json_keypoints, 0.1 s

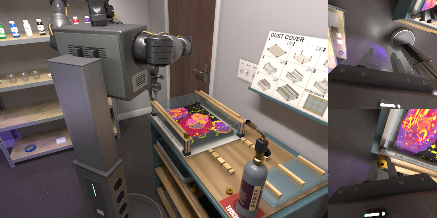R 454 14 974, 0 1 -100, -12 -99 -1, 25. L 451 302 1303, 0 0 -100, -60 -80 0, 50. Base. Camera -634 -643 1588, 77 41 -48, 45 -89 -3
{"right": {"points": [454.4, 12.9, 1094.1, 457.1, 36.1, 974.2, 451.7, -8.7, 973.9]}, "left": {"points": [451.4, 301.6, 1423.4, 430.4, 273.5, 1303.4, 472.2, 329.6, 1303.4]}, "base": [0.0, 0.0, 0.000]}

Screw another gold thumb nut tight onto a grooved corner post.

{"right": {"points": [454.7, 13.9, 1094.1, 464.9, 28.3, 974.0, 444.0, -1.1, 974.1]}, "left": {"points": [451.4, 301.4, 1423.7, 430.4, 273.4, 1303.7, 472.3, 329.5, 1303.7]}, "base": [-0.1, 0.0, 0.000]}
